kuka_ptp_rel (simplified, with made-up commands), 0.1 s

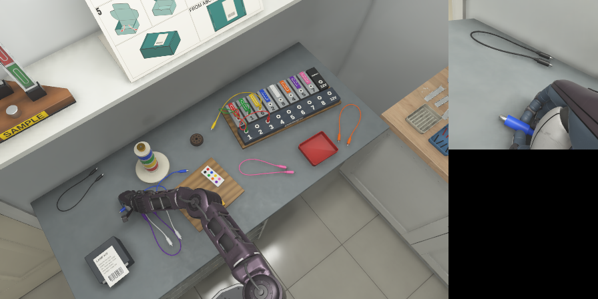R joints 73 36 -112 55 59 -19 83, 656 -249 -2, 15 34 -93, 91 -41 0, 4, tips 14 26 90, 15 49 92, 6 37 62, -8 33 55, -18 33 50. Torso joints 791. Base. Camera 140 -115 1261, 19 -38 -91, -91 -42 -2

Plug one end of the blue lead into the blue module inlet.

GRIP(0.0)
SET_thumb({thumb_x 0.5, thumb_y 2.0, thumb_z -1.1})
SET_index({index_x 0.5, index_y -2.2, index_z -1.6})
SET_middle({middle_x 0.0, middle_y 0.0, middle_z -1.0})
SET_ring({ring_x 0.0, ring_y 0.0, ring_z -1.6})
SET_little({little_x 0.8, little_y 1.2, little_z -1.1})
